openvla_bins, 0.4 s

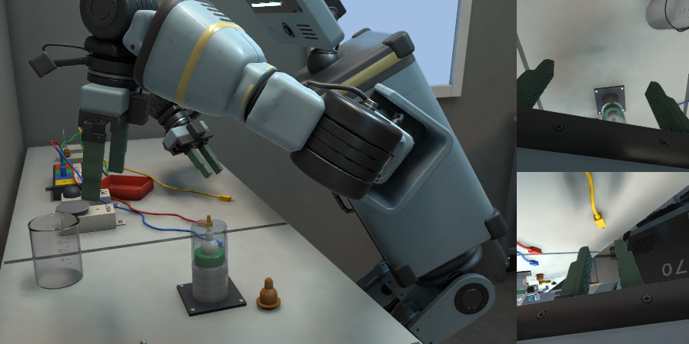R -108 -5 1203, 59 79 -18, 57 -24 79, 28. L -199 5 670, -17 95 27, -2 -28 96, 110. Base. Camera 1273, 1 -96 -29

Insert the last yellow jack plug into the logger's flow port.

130 131 127 128 126 127 52 128 128 128 128 128 128 255 128 128 128
